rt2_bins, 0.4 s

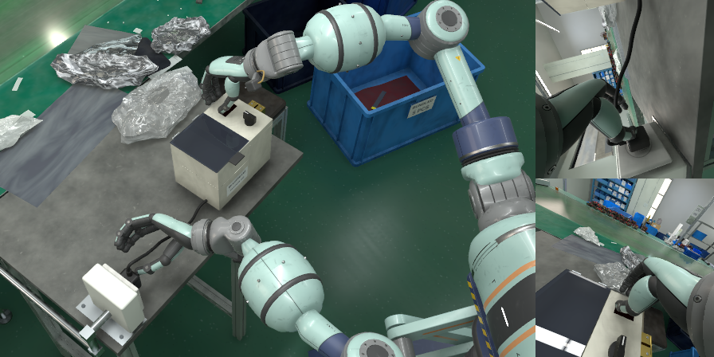R 566 -509 156, 21 7 -97, 73 -68 11, 18, tips 17 31 124, 21 64 125, 4 65 126, -12 65 122. L 735 -199 74, 82 41 -39, -46 89 -4, 40, tips 19 -22 123, 21 -76 125, 4 -77 125, -13 -77 122. Camera 571 362 1088, -8 -58 -81, -100 9 4

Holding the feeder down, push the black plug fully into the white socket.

0 128 128 128 128 128 128 184 126 128 128 128 128 128 128 128 128 128 128 128 128 128 128 128 128 128 126 124 131 128 128 128 128 128 128 128 128 128 128
